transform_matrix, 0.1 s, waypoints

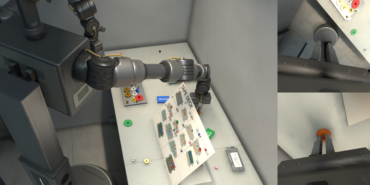R 550 -543 22, 0 0 -100, -48 88 0, 11. L 371 5 314, 0 0 -100, -34 -94 0, 19. Base. Camera -530 -716 1231, 62 32 -72, 46 -89 1
right matrix: -0.880 -0.476 0.002 0.550 -0.476 0.880 0.000 -0.543 -0.002 -0.001 -1.000 0.022; gripper: 0.011
left matrix: 0.941 -0.339 -0.003 0.371 -0.339 -0.941 0.002 0.005 -0.004 -0.001 -1.000 0.314; gripper: 0.019
base: 0.000 0.000 0.000

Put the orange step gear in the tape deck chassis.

right matrix: -0.883 -0.470 0.001 0.551 -0.470 0.883 -0.001 -0.541 -0.001 -0.001 -1.000 0.047; gripper: 0.000
left matrix: 0.938 -0.345 -0.006 0.371 -0.345 -0.938 0.003 0.005 -0.007 -0.001 -1.000 0.315; gripper: 0.020
